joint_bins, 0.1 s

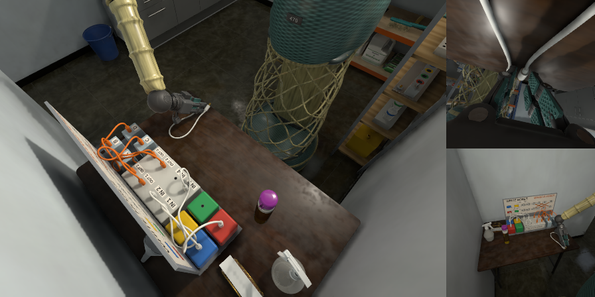R joints 104 35 37 104 135 72 -138, 525 -212 31, -71 4 -71, -6 -100 0, 26. Torso joints 662. Base. Camera 951 336 801, -36 -35 -86, -65 76 -4

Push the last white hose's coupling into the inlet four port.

128 128 128 128 128 128 128 4 128 128 128 128
